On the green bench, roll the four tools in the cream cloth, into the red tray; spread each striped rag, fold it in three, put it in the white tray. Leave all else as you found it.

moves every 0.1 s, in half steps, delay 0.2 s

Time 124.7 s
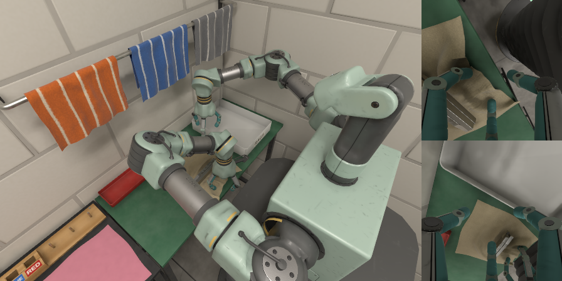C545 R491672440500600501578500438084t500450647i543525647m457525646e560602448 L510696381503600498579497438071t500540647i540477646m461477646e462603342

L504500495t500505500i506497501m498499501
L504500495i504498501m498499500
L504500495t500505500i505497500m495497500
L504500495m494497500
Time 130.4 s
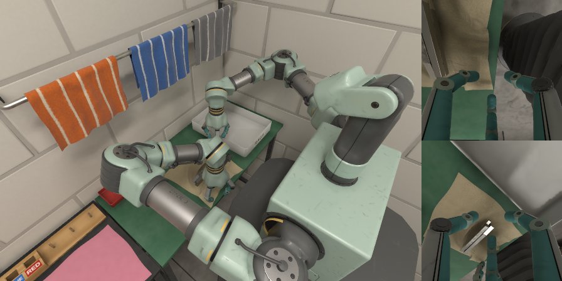C545 R504676425500600500591500458052t500466647i529517647m471517647e568604451 L501688366501600499600499500051t500533647i529483647m471484646e450600327

R522506468500486500500 L493498491500460500500
R523504466500484500500 L493498491501460503500
R521504465500484500500 L495498491501460503500
R522504464500484500500 L494496493501460503500
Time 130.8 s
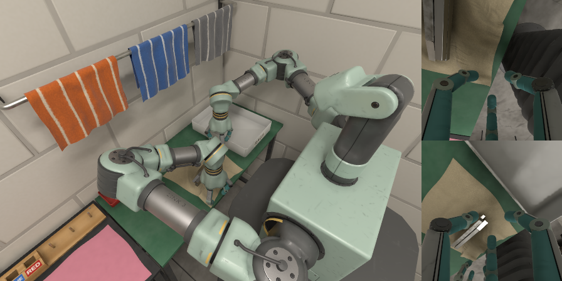C545 R507677420500600500594500465052t500466647i529517647m471517647e569604451 L500688364501600499597499524052t500534646i530483647m471483646e448602325

R522506464500484500500 L496498494500460500500
R522506464500484500500 L497498497500458500500
R522506464500482500500 L499500497498458499500
R521506465500482500500 L501498498497458501500
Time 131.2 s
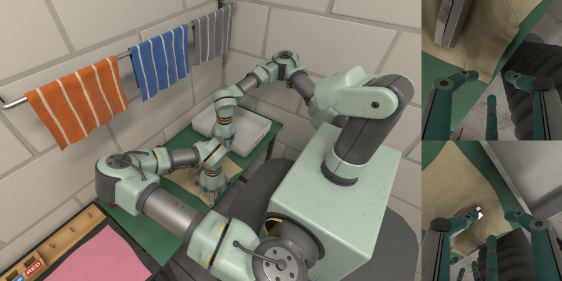C545 R511678413499600500597501476052t500466647i529517647m471517647e569605451 L499687363500600499587500549052t500534646i530483647m471483646e447604323

R521506465500484500500 L500500500498460499500
R519506465501484498500 L501500498500460500500
R518506467501484498500 L498502499500460500500
R517508466500484500500 L499502497498460499500
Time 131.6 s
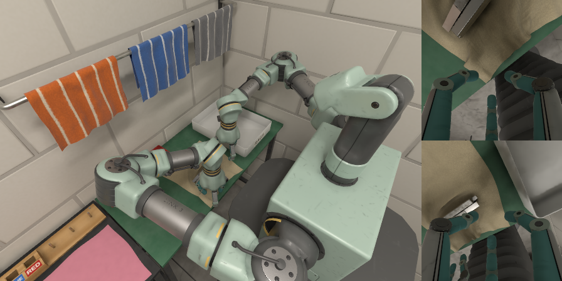C545 R514680408499600500599501484052t500466647i529517647m471517647e568606451 L499688364501600498574501567052t500534646i530483647m471483646e447606323

R516508468500484500500 L498504499498458499500
R515510469500484500500 L501504498498458499500
R514510471498484499500 L501506498498460499500
R512512471498484499500 L501506498498460499500
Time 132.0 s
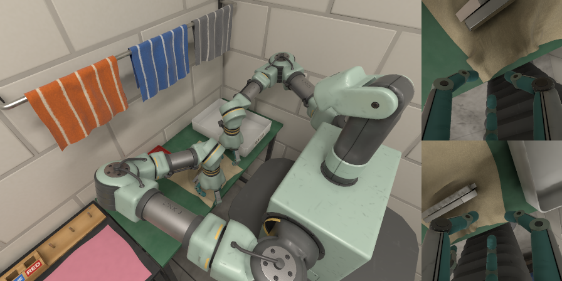C545 R517682403500600500600500494052t500466647i529517647m471517647e566607450 L498688364502600498556501583052t500534646i530483647m471483646e446609322

R510516472498484499500 L500506500498460499500
R508518475498486499500 L500506500498460499500
R507522477496490498500 L500508500498458499500
R507526479495492496500 L500508500498460499500
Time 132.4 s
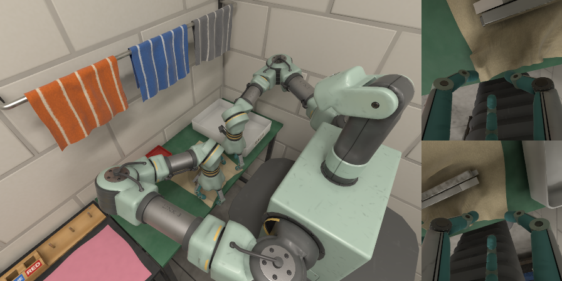C545 R519684398500600499600500504052t500466647i529517647m471517647e563609450 L498690364503600497534502594052t500534646i530483647m471483646e446613321

R505528478495492496500 L502508501500462500500
R503526482497492497500 L502506501500466500500
R502522486496494498500 L501504498500472500500
R502516490498496499500 L501504498498478499500
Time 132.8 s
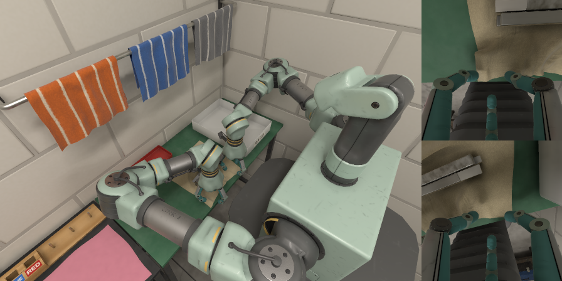C545 R520690394503600497600498510052t500466647i529517647m471517647e561612449 L498692365504600497509503600052t500534646i530483647m471483646e446616321

R500508494
R502502496500498500500
hold
R502498496
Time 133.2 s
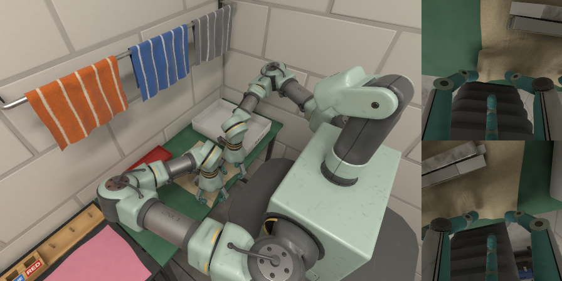C545 R520692393503600496599497512052t500466647i529517647m471517647e560614449 L498693365505600496499504600052t500534646i530483647m471483646e445618320

hold
R502498496 L503498499
R506502500 L508500501502500501500
R514506504 L516504504
R517510505 L520506504
R516510504 L517508505
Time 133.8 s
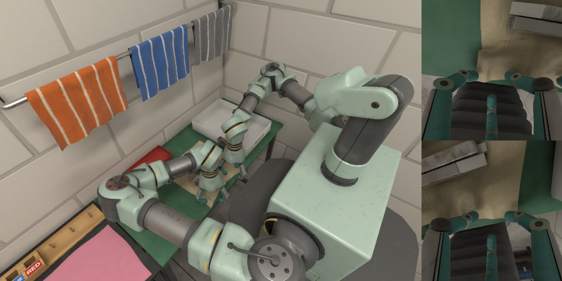C545 R521692393503600496599497512052t500466647i529517647m471517647e561615449 L499693365505600497499503600052t500534646i530483647m471483646e446618321

R508510501 L512508503
R503508499 L506508500502500501500
R502508496 L503508499
R502506496 L502508496
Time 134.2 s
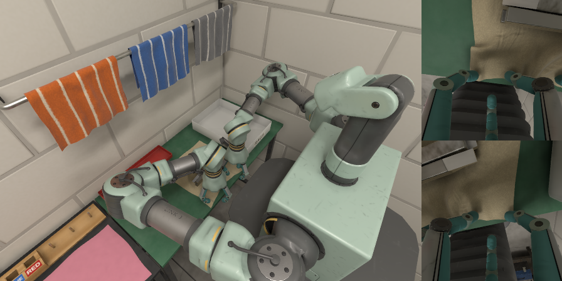C545 R523695394503600495599497512052t500466647i529517647m471517647e563616450 L502694366504600497499503600052t500534646i530483647m471483646e447620323

R502504496
hold
L501498498
hold
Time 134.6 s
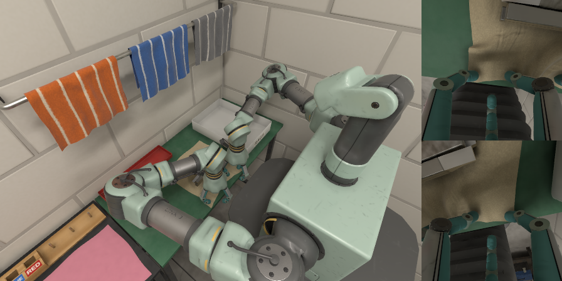C545 R523696394503600496599497512052t500466647i529517647m471517647e563617449 L502696366504600498499502600052t500534646i530483647m471483646e447621323

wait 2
R501500498 L501500498
hold
L501502498
R501500498i500501500
hold
Rt500503499i497498499m504498499 Lt500498499i497502499m504502499
R501500498t500507499i492495498m508495498 Lt500493498i491506497m509505497
Rt500510497i488493496m512493496 Lt500489497i485509495m515508495
R501500498t500508498 L501500498t500489497m513507495
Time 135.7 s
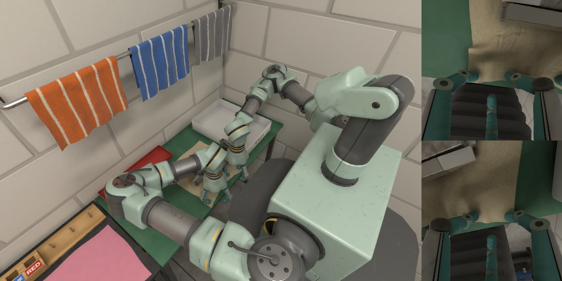C545 R523696394503600496599497512046t500468646i527516646m474515646e562617449 L502696366504600498499502600046t500532646i527484645m474485646e447621324

R501500498t500504499i495497499m505497499 Lt500494499i493504498m507504498
Rt500493502i509505503m491505503 L501500498t500498501i499500501m501501501
L501498498t500501502i502499503m497499503
Rt500492502 Lt500500501m498499502
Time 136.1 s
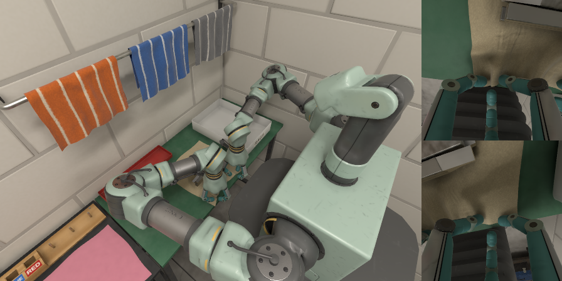C545 R523697394503600495599497512030t500475645i519511644m481511644e563617449 L502697366504600498499502600022t500522644i516491642m485491642e447621323

Rt500494502i506504502 Lt500499501i500500501m500500501
Rt500494502i505503502 Li498501500m502501500
Ri505503502 Lt500498500
Rt500494502i505504502
R501500498t500495501m501500500 Lt500499500
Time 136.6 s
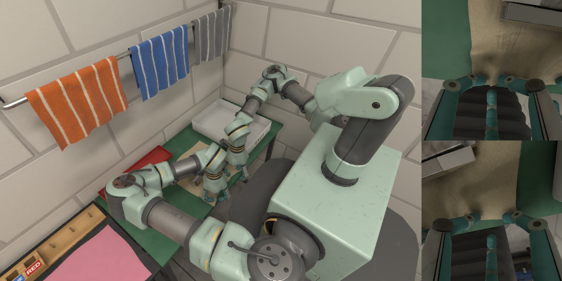C545 R523696394503600496599498512047t500468647i526515646m472516647e563617449 L502696366504600498499502600021t500520645i516491644m485491644e447621323

Lt500500501i501500501m499499501
Rt500497501i503502501 L502500496t500502501i502499501m497498501
R501500498t500503500i498499500m503498499 L501502498t500503502i504498502m495497502
Rt500508498i491495497m509495497 Lt500504502i504497502
R500500500t500513496i486492495m514491495 Lt500504502i505497502m497498502
Ri487493495 L499502497m499500501
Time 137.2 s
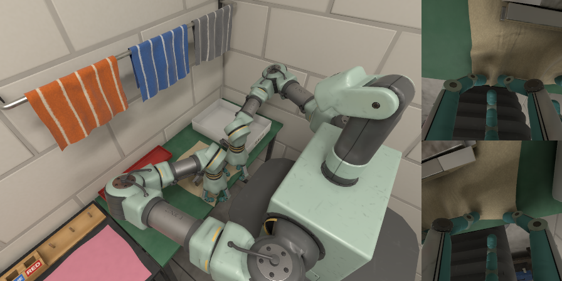C545 R523696394503600496599498512042t500470646i525514646m476514646e563617449 L502696366504600498499502600025t500520645i517490645m481489646e447621323

Rt500507498i492495497 L499502497t500505502
R499500497t500494503i508505504m492505504 L498502499t500504502
R498500499 L498502499t500499500i499501500m503502499
R498502499 Lt500496499i494504498m508504497
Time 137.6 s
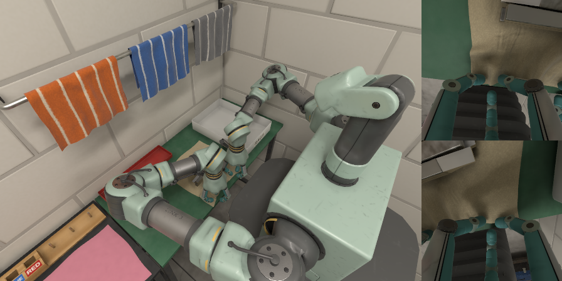C545 R523697395503600496599497512019t500480644i514508642m485508643e563617449 L501696366504600498499502600028t500521646i519489646m480489647e447621323

R498502499i505503502 L498502499t500493497i491506496m510505495
Rt500497502i503502502m500500501 Lt500495498i493504497m507504497
Rt500499501i500500501m503498499 Lt500496499i495503498m505503498
R500502500t500503500i495497499m508495497 L500500500t500499500i499501500m501501500
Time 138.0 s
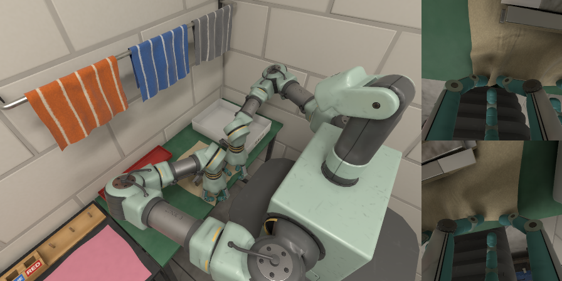C545 R522697395503600496599498512033t500477645i520512645m477514647e562617449 L501697367504600498499502600012t500515644i512493643m488493643e447621323

R500500500t500504499i494496498m509495496 Lt500500501i501499501m499499501
Rt500502499i496497499m505497498 L501500498t500501501i502498502m497498502
Rt500501500i499499500m501499500 L501502498t500503502i503498502m497498502
R501500498t500499501i502501501m499501501 Li503498502m497498502
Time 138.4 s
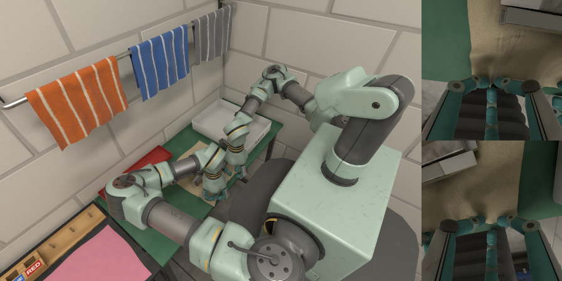C545 R522697395503600496599498512020t500480645i515509644m485509644e563617449 L501697367504600498499502600010t500514644i511493643m489493643e447621323

Rt500498502m498501502
R501502498i502501501 L499500497i503498502m498499501
Ri502501501m498501501 Lt500504502
R501500498 L499502497i504498502
Ri502501501 Lm499499501
Lt500504502m499499501
R500502500i503502502m499501501 L498502499i504498502m498499501
R498502499i502501502 Li503499502m499500501
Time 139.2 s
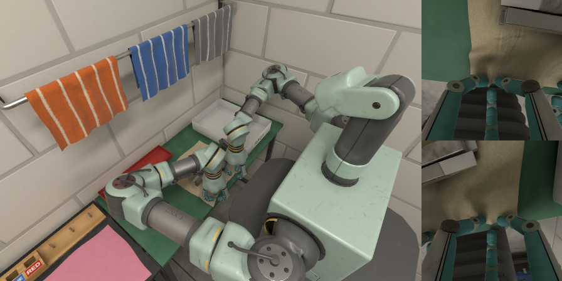C545 R522697395503600496599498512024t500481645i516510645m481511646e563617449 L501696367504600498499502600017t500515645i513492645m484491646e447621323

Rt500500501i499499500m502499499 L497502501
R497500501t500505498i493496497m509495496 Lt500504502i503499502
Rt500510496i488492494m515491493 L497502501t500504503i504498503
Rt500508497i490494495m511493495 Lt500505503m501501500
R501500498t500508497i490494495m510494495 L498502499t500501501i500501500m504502498
Rt500504499i495497498m504498498 L498502499t500496498i495504497m509505496
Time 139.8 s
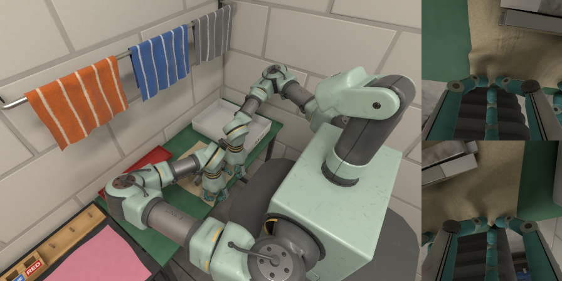C545 R521697395503600496599497512007t500487643i509505642m491505642e562617449 L501696367504600498499502600017t500516645i513491646m484491647e447621323

R499500497t500500501i500500501m501500501 Li494505497m509505496
Rt500498502i502502502m498502502 L499500497t500498499i497503498m505503498
Rt500497502i503502503m497503503 Lt500501501i500500501m500500501
R501500498i503502503m497503503 L502500496i501499501
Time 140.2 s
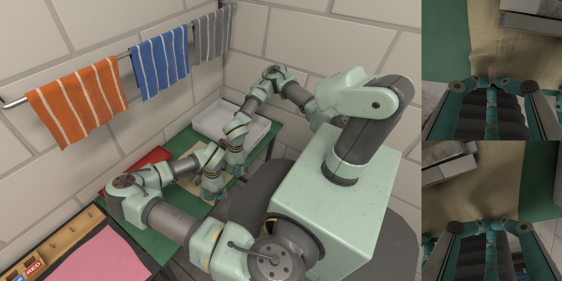C545 R521697395503600495599497512001t500490643i507503642m493503642e562618449 L500697367504600498499502600006t500512644i509495644m491495644e447621323

Rt500496502i503502502m497502502 Lt500502501i502499501m498498501
Rt500496503i503502502m497501502 L501502498t500502501i502499501m498499501
Rm498501501 Lm498499501
Ri503502502m498501501
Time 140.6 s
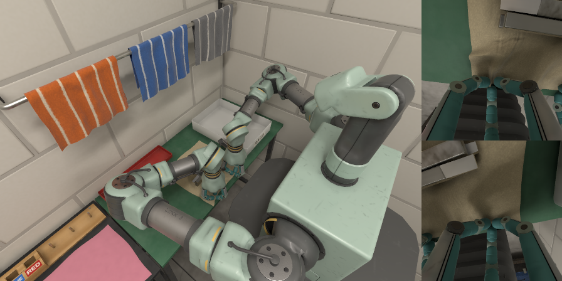C545 R521697395503600496599498512007t500489644i509505644m489506645e562617449 L500697367504600498499502600009t500513645i511494645m489494645e447621323

Rt500495502i503502502 Lt500502502m499499501
R500502500t500495502i504502502m498501501 L498502499t500503502i503498502m498498501
Ri504503502 Lt500502501i500500501m502501499
R497502501i503502502 Lt500498499i495502498m507504496
Rt500498501i500500501m503499499 L497502501t500495498i492505496m510506495
R497500501t500503499i494496497m509495495 Lm509505495
Rt500507497i489493494m514492492
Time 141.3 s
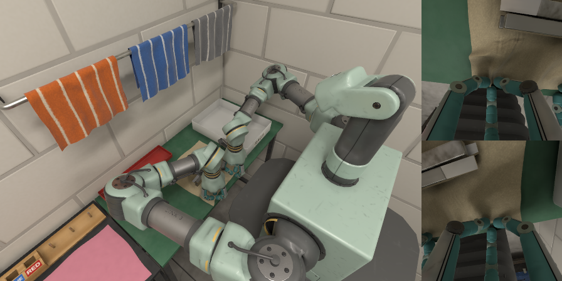C545 R521697396503600496599498512010t500488644i510506645m487507646e562617449 L500697367504600498499502600004t500511644i509495644m492496644e447621323

Rt500507497 Lm506502497
R501500498t500505498i493496496m507496496 L501502498t500499500i496502498m504501499
R501500498t500502499i495498498m505498498 Lt500500501i497501499m503500499
Rt500501500i497500499m503499499 Lt500501501m502500500
R501502498t500499501i499500500m501500500 Li498500500m501499500
Rt500498502i500501501m500501501 L499502497t500502501i499500500
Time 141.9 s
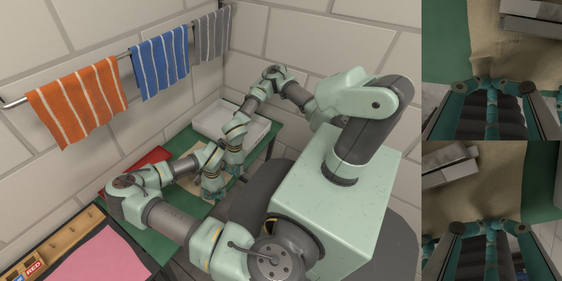C545 R521697396503600496599498512000t500492643i506504644m493504644e562617449 L500697368504600498499502600003t500510644i509495644m492497644e447621323

Ri501501501m499501501 Lt500503502i500500501m500499501
Rt500505498i491495495m509495495 Lt500495498i490505495m510505495
R501500498t500516491i479488483m522487483 Lt500484491i478512484m522512483
Rt500524483i470482471m531482471 L498502499t500475482i468518470m533518469
R501500498 Lt500475482i468518470
Rt500523483
R500502500i471484472 L500500500
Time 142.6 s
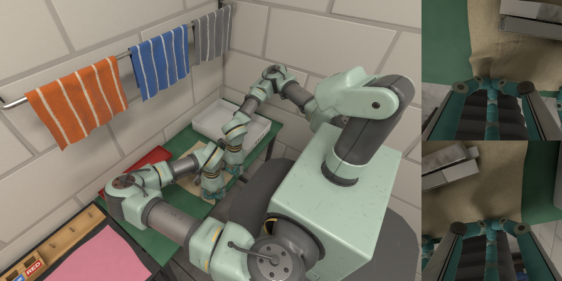C545 R520697396503600496599498512000t500494643i505502643m495503643e562617449 L499697368504600498499502600000t500507643i507496644m495499643e447621323

hold
L500502500
hold
hold
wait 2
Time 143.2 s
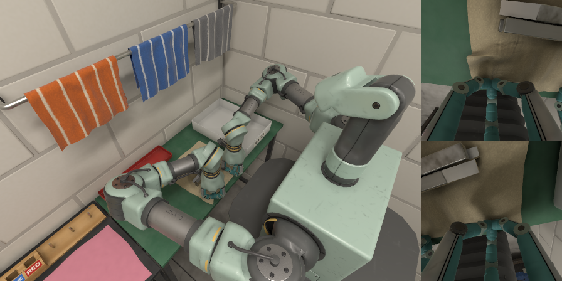C545 R520697396503600496599498512000t500494642i505503643m495503643e562618449 L499697368504600498499502600000t500508643i506496643m497498643e447621323

hold
Rt500522484
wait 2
R500494500 L501494498
R500486500 L500488500
R498480499 L497482501
R498476499i471483472 L497478501
R498476499 L498476499
R498480499t500497504i501501504m498501504 L498480499
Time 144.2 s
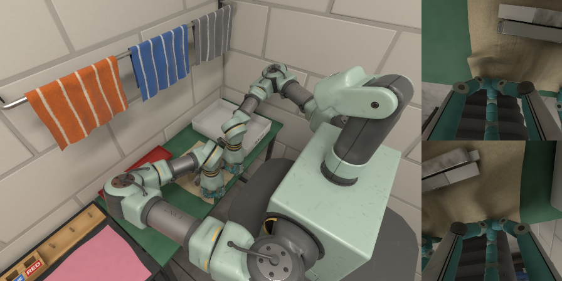C545 R520695396503600495599497512000t500494642i505503643m495503643e562616449 L499695369504600498499502600000t500508643i506497643m496498643e447620323

R498486499
Rm500501503
Rt500503501i497498501m504498501
Rt500505500m504498500
